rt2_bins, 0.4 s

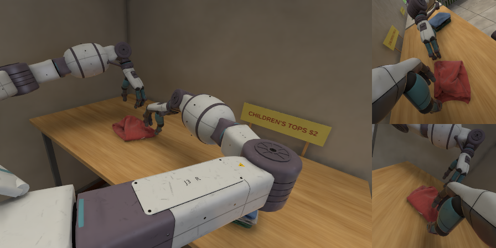R 810 40 875, 8 25 -96, 28 92 27, 46, tips 21 24 153, 30 91 155, 6 90 154. L 881 233 936, -2 21 -98, -4 98 21, 60, tips 21 -18 153, 30 -98 155, 6 -98 155. Base. Camera 126 -459 1321, 81 38 -44, 47 -88 9

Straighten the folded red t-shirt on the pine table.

0 117 138 151 105 136 83 157 128 128 128 128 128 128 128 128 128 128 128 128 128 128 128 128 128 128 128 128 128 128 128 128 128 128 128 128
